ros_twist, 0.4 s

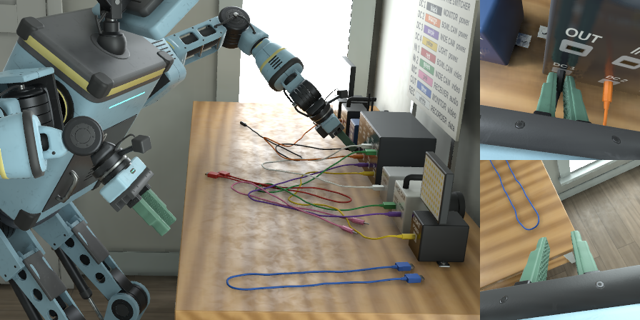R 483 -413 154, 69 14 -71, 19 -98 0, 30. L 618 531 44, 65 27 -71, 41 -91 2, 11. Base. Camera 1004 -1453 679, -33 89 -33, 93 36 4

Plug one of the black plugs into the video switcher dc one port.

right_twist: {linear: {x: 0.000, y: 0.000, z: 0.000}, angular: {x: 0.00, y: 0.00, z: 0.00}}
right_gripper: {position: 0.030}
left_twist: {linear: {x: -0.002, y: -0.001, z: 0.001}, angular: {x: 0.00, y: 0.00, z: 0.00}}
left_gripper: {position: 0.023}
cmd_vel: {linear: {x: 0.000, y: 0.000}, angular: {z: 0.000}}
